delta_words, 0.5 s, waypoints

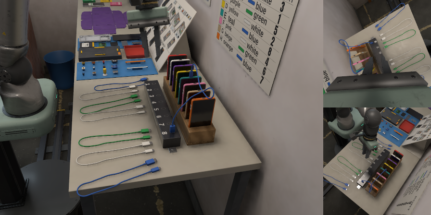R -13 354 759, 14 94 -31, -98 19 11, 23. Base. Camera 621, 2 59 81, 100 -4 0

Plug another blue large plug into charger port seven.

R left 62 down 37 near 93 tipaway 24 cw 19 tipright 9 open 3 B500500500
